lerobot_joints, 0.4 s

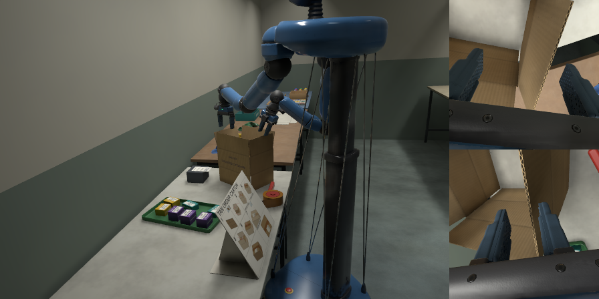R joints -41 -6 136 -15 -109 -55, 374 -34 344, 42 4 -91, -91 4 -42, 36. L joints -22 49 55 0 -105 -71, 652 -12 348, 0 1 -100, 100 -4 0, 94. Torso joints 831. Base. Camera -817 1428 850, 69 -66 -30, -71 -71 -7
{"right_j1.pos": -40.8, "right_j2.pos": -6.0, "right_j3.pos": 136.1, "right_j4.pos": -15.0, "right_j5.pos": -108.9, "right_j6.pos": -54.8, "right_grip.pos": 38, "left_j1.pos": -21.8, "left_j2.pos": 49.4, "left_j3.pos": 55.2, "left_j4.pos": -0.3, "left_j5.pos": -104.7, "left_j6.pos": -70.7, "left_grip.pos": 100, "t1.pos": 831.1, "forward.pos": 0.0, "left.pos": 0.0, "turn_left.pos": 0.0}

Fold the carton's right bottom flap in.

{"right_j1.pos": -41.6, "right_j2.pos": -3.5, "right_j3.pos": 128.6, "right_j4.pos": -15.4, "right_j5.pos": -110.0, "right_j6.pos": -51.6, "right_grip.pos": 38, "left_j1.pos": -21.5, "left_j2.pos": 47.2, "left_j3.pos": 53.9, "left_j4.pos": 0.2, "left_j5.pos": -101.0, "left_j6.pos": -72.5, "left_grip.pos": 100, "t1.pos": 831.2, "forward.pos": 0.0, "left.pos": 0.0, "turn_left.pos": 0.0}
